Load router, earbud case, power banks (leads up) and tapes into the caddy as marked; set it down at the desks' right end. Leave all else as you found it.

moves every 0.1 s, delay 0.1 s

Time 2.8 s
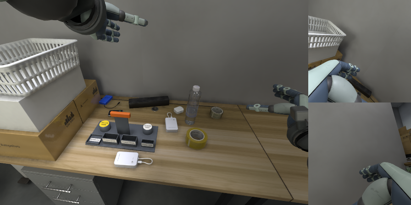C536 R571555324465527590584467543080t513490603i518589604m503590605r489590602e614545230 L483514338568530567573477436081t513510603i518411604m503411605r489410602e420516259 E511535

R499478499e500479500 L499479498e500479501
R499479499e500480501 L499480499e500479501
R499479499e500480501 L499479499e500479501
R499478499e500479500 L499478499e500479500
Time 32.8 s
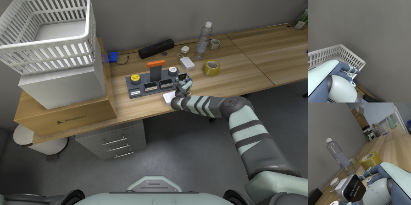C557 R539651391474512596596500526034t511507605i513570605m505538553r491537547e563597301 L462508336554530578584477451056t513509604i513416605m505464563r492467556e414508247 E500556

R501497498t500499500i499500500 Li500505500
R501496495t501499500i500501500 Lt500497501i500506501
R503492491t501497500i500503500 Lt500480501i501526499m500500498r500499498
R506485483t501494500i501508500m500499503r500499502 Lt500502499i499500500m499500500r500499500
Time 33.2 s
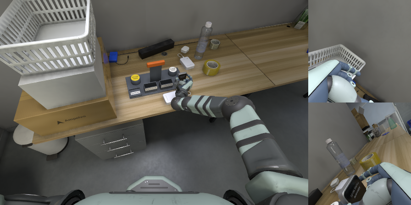C557 R540650389474512596597500526037t511505605i512571605m505538553r491537547e565595302 L462508336554530578584477451043t513500606i513424606m505464563r492467555e414508247 E500556

R510478475t501492500i501510500m500499506r500498505
R516474469498498500500t501494500i501507500m500498506r500498505 Lt500510498m500500501r500500501
R521472467496496499500t500498500i500503500m500499506r500498505 Lt500498500i500505499
R527472466494493498500m500500504r500499504 Lt501475500i502528497m501500498r500500498
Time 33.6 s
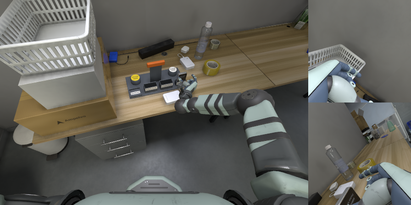C557 R545642379473514595596501528048t513498605i513581605m505536558r491534552e578582300 L462508336555530578584477451043t513499605i512423606m505464562r492466555e414508247 E500556

R530474466491490497500m500501503 Lt500501500i500499500m500499500r500501500
R531477469490489496500 Lt500506499i500489500m500500501
R530481473490489495500r500500501 Lm500500501
R527485477491490495500
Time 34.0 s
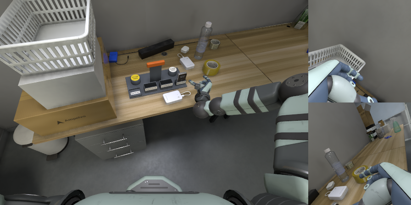C557 R556632366461527588592501540048t512498605i512581605m505537562r491534555e588559294 L462508336554530578584477451038t513495605i513426606m505463562r492467555e414508247 E500556

R525487480491491495500
R525488482491492495500
R525488482491491494500
R526487480490489493500
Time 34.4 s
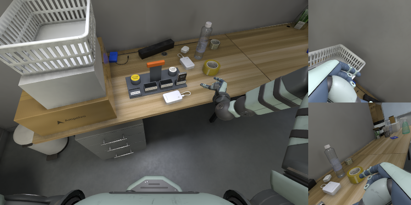C557 R567627358453541578586501552048t512498605i512581605m505537562r491534555e583541290 L462508336554530578584477451043t513499605i513423606m505463562r492467555e414508247 E500556

R527486479490488493500
R527485480490488492500
R526486480490488491500
R525487481490487490500
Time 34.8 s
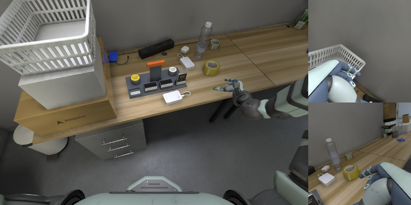C557 R577622349446556562576500565048t512498605i512581605m505537562r491534555e583530283 L462508336554530578584477451043t513499605i513423606m505463562r492467555e414508247 E500556

R525487482490487490500
R525486482491487490500e495484487
R524486481491487489500e495486488
R524486480492488489500e497487488
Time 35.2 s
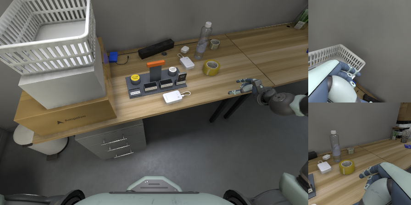C557 R588617341445572543562500578048t512498605i512581605m505537562r491534555e582523276 L462508336554530578584477451043t513499605i513423606m505463562r492467555e414508247 E500556

R524486480493489490500
R521489483495492493500
R515493488497496496500
R507496494
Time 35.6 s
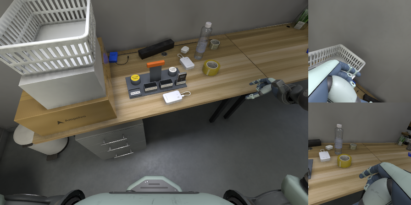C557 R597613334450581529551500586048t512498605i512581605m505537562r491534555e583520272 L462508336554530578584477451043t513499605i513423606m505463562r492467555e414508247 E500556

R502498497
hold
hold
hold
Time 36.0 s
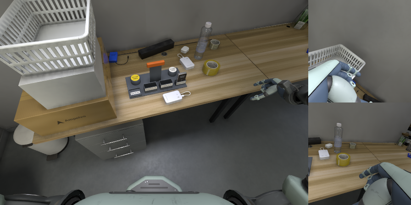C557 R599612333450582529551501586048t512498605i512581605m505537562r491534555e583520271 L462508336554530578584477451043t513499605i513423606m505463562r492467555e414508247 E500556

hold
L499499497
L498499497
hold
hold
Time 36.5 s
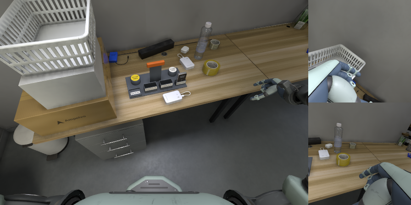C557 R599612333450582529551501586048t512498605i512581605m505537562r491534555e583520271 L462508335554530578584477451043t513499605i513423606m505463562r492467555e414508247 E500556

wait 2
B503499499
B509496497
B517493495
B524490493
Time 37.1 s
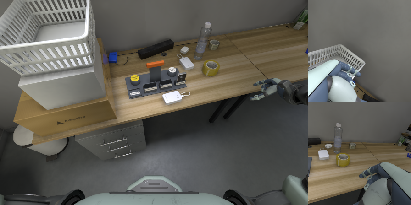C557 R599612333450582529551500586048t512498605i512581605m505537562r491534555e584520274 L462508336555530578584477450043t513499605i513423606m505463562r492467555e415508250 E500556

B530487490
B536485488
B541482487
B546480486
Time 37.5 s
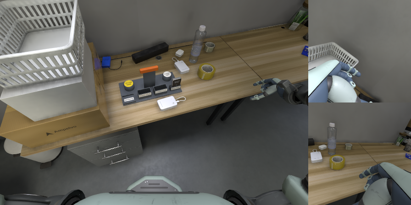C557 R599612333450582529551501586048t512498605i512581605m505537562r491534555e584520274 L462508336554530578584477451043t513499605i513423606m505463562r492467555e415508250 E500556

B550478484
B554477482
B557476481
B560474481
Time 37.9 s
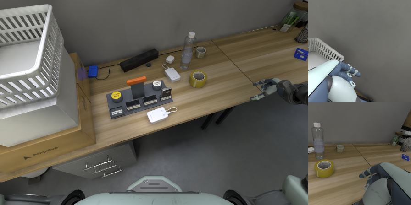C557 R599612333450582529551501586048t512498605i512581605m505537562r491534555e585520274 L462508336554530578584477451043t513499605i513423606m505463562r492467555e415508251 E500556

B562473480
L500499498 B562473480
B562473480
B561474480
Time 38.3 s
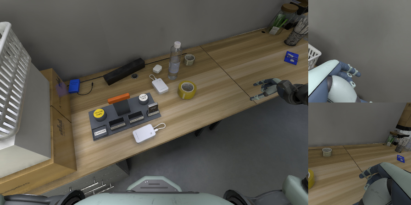C557 R599612333450582529551501586048t512498605i512581605m505537562r491534555e585520274 L462508336554530578584477451043t513499605i513423606m505463562r492467555e415508250 E500556

B560474481
B557475482
B554476483
B550478483
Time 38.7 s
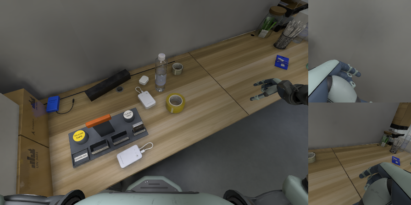C557 R599612333450582529551501586048t512498605i512581605m505537562r491534555e583520270 L462508335554530578584477451043t513499605i513423606m505463562r492467555e414508246 E500556

B546480485
B541483487
B536485489
B530488490
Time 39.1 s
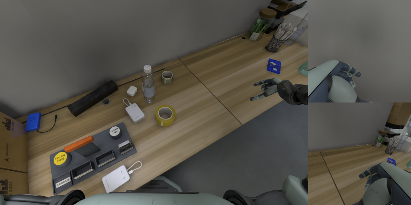C557 R598612332450582529551501586048t512498605i512581605m505537562r491534555e583520272 L462508335554530578584477451043t513499605i513423606m505463562r492467555e414508248 E500556

B523490492
B516493495
B510496497
hold
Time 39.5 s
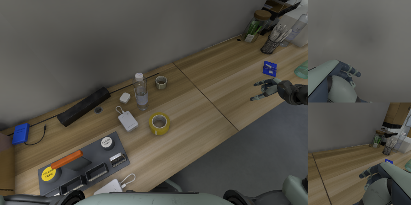C557 R598612332450582529551501586048t512498605i512581605m505537562r491534555e583519270 L462508335554530578584477451043t513499605i513423606m505463562r492467555e413508246 E500556

hold
hold
hold
hold
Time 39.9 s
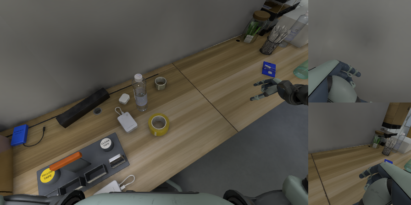C557 R599612333450582529551500586048t512498605i512581605m505537562r491534555e583520271 L462508335555530578584477451043t513499605i513423606m505463562r492467555e414508247 E500556

hold
L500500500
L500502501499502502500
L502506506498504504500
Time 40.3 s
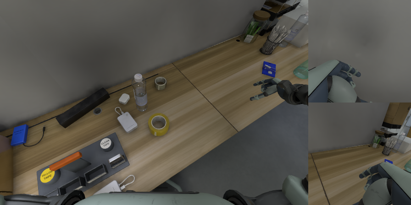C557 R599612333450582529551501586048t512498605i512581605m505537562r491534555e583520271 L462508336555530578584477450043t513499605i513423606m505463562r492467555e414508247 E500556

L504512512497506506500
L506517518496508508500
L508521522494511510500e502503513
L509526525494514512500e502504515
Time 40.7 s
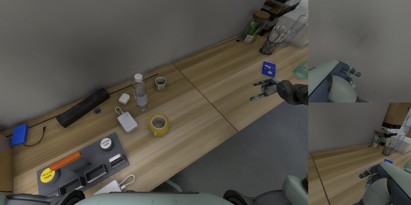C557 R599612333450582529551501586048t512498605i512581605m505537562r491534555e583520271 L464514342558540571581482444043t513499605i513423606m505463562r492467555e414509252 E500556

L510530527494516514500e502505519
L510535529494518516500e502507523
L509540531495521517500e502509525
L508545532496523518500e501512527
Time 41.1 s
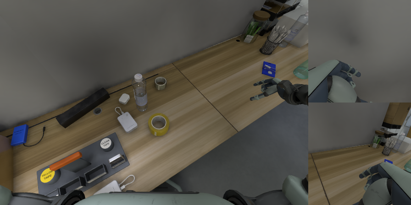C557 R599612333450582529551501586048t512498605i512581605m505537562r491534555e583520271 L469528353562559552568492427043t513499605i513423606m505463562r492467555e415512260 E500556

L507549532497525518500e501514528
L505553531499527519500e502516529
L502558529501529520500e502518529
L500561526503530521500
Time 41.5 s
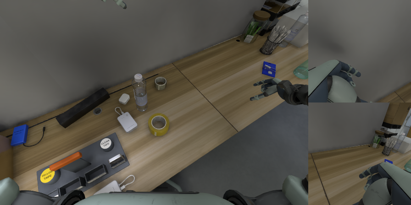C557 R599612333450582529551501586048t512498605i512581605m505537562r491534555e583520271 L472550366558577527537504407043t513499605i513423606m505463562r492467555e416518272 E500556

L497563523505532521500
L494565520507533520500
L491567516509534520500e502526527
L489568512511534520500e504526526
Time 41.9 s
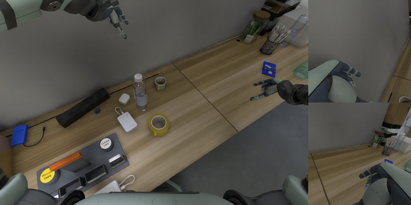C557 R599612333450582529551501586048t512498605i512581605m505537562r491534555e583520271 L470578375541591509490515402043t513499605i513423606m505463562r492467555e416528283 E500556

L488567507512535519500e504529525
L487566503514535518500
L486565499515535518500
L486562494516535516500
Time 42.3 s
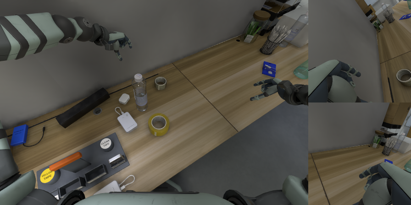C557 R599612332450582529551501586048t512498605i512581605m505537562r491534555e583519270 L465606378519598511440520423043t513499605i513423606m505463562r492467555e417540292 E500556

L486558491517535515500
L486555488517534513500e503531515
L487550485517533512500e504529513
L489545483516532510500e503529511
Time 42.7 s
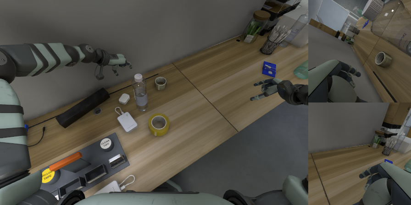C557 R599612332450582529551501586048t512498605i512581605m505537562r491534555e583520270 L459631374508596527407517466043t513499605i513423606m505463562r492467555e418552298 E500556

L491540482515530508500e502528508
L492536481514527506500e502526506
L493531481513524505500
L494525482512522504500
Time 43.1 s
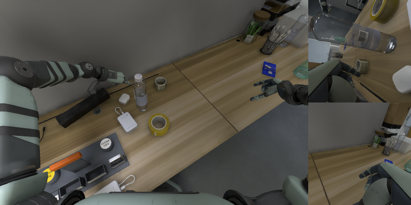C557 R599612332450582529551501586048t512498605i512581605m505537562r491534555e583519270 L455648367513589545401508514043t513499605i513423606m505463562r492467555e418561300 E500556

L496520483510519503500
L497517485508516502500
L498513488507512501500
L498508491505508500500
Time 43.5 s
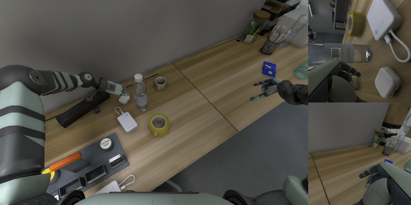C557 R599612332450582529551501586048t512498605i512581605m505537562r491534555e583519270 L454655362521584551407502536043t513499605i513423606m505463562r492467555e418567301 E500556

L499504494502504500500
L499501497501502500500
hold
hold
